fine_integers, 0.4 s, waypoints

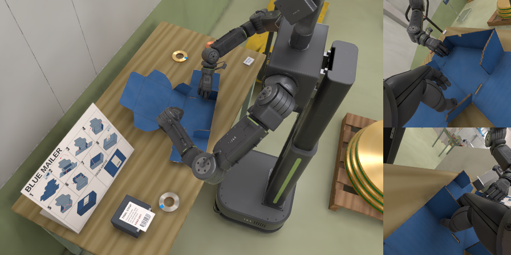R 384 -88 25, 9 8 -99, -24 97 5, 0, tips 14 34 104, 17 44 106, 5 43 104, -9 35 101, -23 40 92. L 452 142 78, 18 -6 -98, 11 99 -4, 29, tips 12 -19 104, 18 -61 105, 3 -60 105, -11 -62 102, -23 -63 92. Base. Camera 114 932 1328, 18 -52 -83, -94 -33 1
38371,-8807,2522,-3677,30237,995,0,1353,3432,10384,1695,4441,10599,497,4319,10404,-945,3503,10055,-2340,4013,9203,45217,14249,7847,1550,29554,-711,2859,1244,-1933,10410,1759,-6065,10521,335,-6038,10491,-1084,-6154,10230,-2300,-6275,9176,0,0,0

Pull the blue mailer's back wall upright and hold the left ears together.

38337,-8873,2220,-3665,30195,963,0,1071,5758,9267,1569,2536,9676,392,3332,9808,-917,3467,10071,-2323,4047,9200,45179,14217,6993,1536,29541,-676,3000,1245,-1810,10424,1756,-6103,10526,338,-6063,10497,-1086,-6142,10231,-2268,-6315,9195,-13,18,-1
